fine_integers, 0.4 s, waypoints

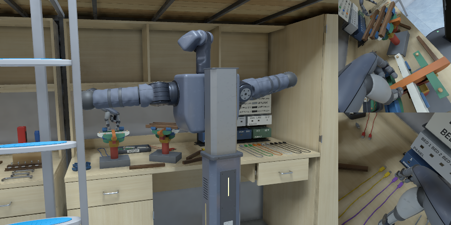R 383 -326 156, -18 20 -96, 96 26 -12, 96, tips 15 -12 123, 21 106 124, 4 106 125, -13 107 122, -28 104 102. L 442 383 217, -6 2 -100, 11 99 1, 12, tips 14 -28 124, 15 -66 125, 7 -45 63, -10 -43 56, -22 -42 52. Base. Camera -1149 638 478, 93 -35 -11, -36 -93 -2
38302,-32562,15644,-17574,-22684,-759,9600,1493,-1206,12305,2112,10567,12423,394,10634,12532,-1255,10671,12162,-2816,10437,10222,44166,38290,21736,-1669,-30781,-240,1203,1434,-2839,12444,1527,-6609,12529,652,-4477,6322,-986,-4252,5634,-2187,-4159,5175,0,0,0

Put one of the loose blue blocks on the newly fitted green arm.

38306,-32560,15645,-17574,-22683,-761,9600,1492,-1200,12307,2112,10562,12425,393,10631,12533,-1256,10666,12164,-2816,10434,10224,47523,41335,25560,568,-31012,-201,2512,1532,-1887,12444,1528,-7419,12529,654,-4376,6953,-983,-4102,6303,-2136,-4008,5576,0,0,3
